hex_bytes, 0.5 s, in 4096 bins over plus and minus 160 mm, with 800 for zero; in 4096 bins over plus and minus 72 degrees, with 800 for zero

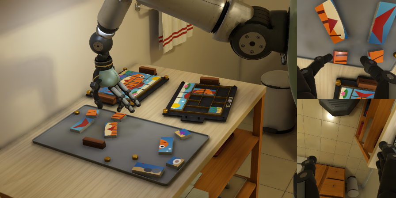R 490 575 1383, 0 100 0, -97 0 25, 126, tips 0 -75 145, 23 74 147, 0 74 147, -23 74 147. L -178 717 1392, 2 100 -1, -90 2 43, 58, tips 0 39 145, 23 -102 129, 0 -37 146, -23 -102 129. Base. Camera 1632, -3 45 89, 100 6 0

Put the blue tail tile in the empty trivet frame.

800800800800800800000800800800800800800800800800800800800AD7B3284480D7F3851881800800800800800800800800800800800800800800800
